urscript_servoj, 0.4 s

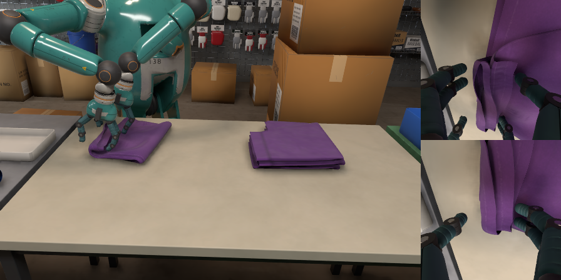R joints 67 77 -79 113 81 -85 -2, 354 -362 45, -16 -23 -96, 56 78 -28, 70, tips 0 -44 145, 12 43 147, -12 43 147. L joints 115 -8 -108 76 -62 34 148, 258 -277 42, -10 -32 -94, 56 77 -32, 71, tips 0 45 146, 12 -43 146, -12 -43 146. Torso joints 486. Base. Camera 1313 -601 533, -72 52 -46, 57 82 3
servoj([1.1774, 1.3381, -1.3708, 1.9652, 1.4109, -1.4834, -0.0317]) # right
rq_move(113) # right
set_thumb([0.000, -0.044, 0.145]) # right
set_index([0.012, 0.043, 0.147]) # right
set_middle([-0.012, 0.043, 0.147]) # right
servoj([2.0137, -0.1427, -1.8803, 1.3197, -1.0880, 0.6018, 2.5812]) # left
rq_move(112) # left
set_thumb([0.000, 0.045, 0.146]) # left
set_index([0.012, -0.043, 0.146]) # left
set_middle([-0.012, -0.043, 0.146]) # left
set_torso([0.486])
set_base([0.000, 0.000, 0.0000])

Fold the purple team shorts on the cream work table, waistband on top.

servoj([1.1734, 1.3572, -1.3831, 1.9829, 1.4032, -1.5138, -0.0300]) # right
rq_move(114) # right
set_thumb([0.000, -0.045, 0.145]) # right
servoj([1.9820, -0.1339, -1.8577, 1.3238, -1.0827, 0.5693, 2.5619]) # left
rq_move(115) # left
set_thumb([0.000, 0.044, 0.146]) # left
set_middle([-0.012, -0.042, 0.146]) # left
set_base([0.000, 0.000, 0.0001])
